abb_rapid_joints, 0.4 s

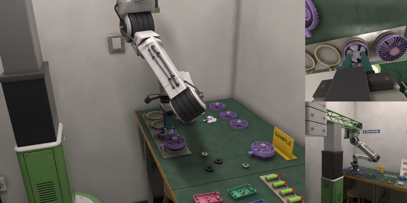R joints 75 57 -136 141 -144 93 -101, 455 54 64, 0 0 -100, 0 -100 0, 31. Torso joints 529. Base. Camera 129 -1095 672, 20 90 -38, 97 -24 -4
MoveAbsJ [75.2,56.6,-135.7,140.6,-144.3,92.6,-101.3], vmax, fine, tool0;
g_MoveTo 31.3;
Set_torso [529.3];
Set_base [0.0,0.0,0.0];

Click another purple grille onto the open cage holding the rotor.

MoveAbsJ [70.0,56.3,-120.7,132.1,-134.3,93.2,-109.4], vmax, fine, tool0;
g_MoveTo 37.3;
Set_base [0.1,0.0,0.0];
